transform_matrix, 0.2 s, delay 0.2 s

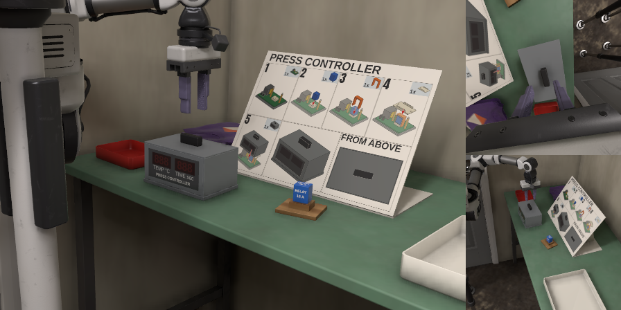R 617 10 172, 1 0 -100, -100 6 -1, 39. Base. Camera -283 -717 394, 79 55 -27, 58 -81 4
matrix: -0.056 -0.998 0.012 0.617 -0.998 0.056 -0.004 0.010 0.004 -0.012 -1.000 0.172; gripper: 0.039
base: 0.000 0.000 0.000

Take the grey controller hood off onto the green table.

matrix: -0.058 -0.998 0.012 0.613 -0.998 0.058 -0.004 0.012 0.003 -0.012 -1.000 0.129
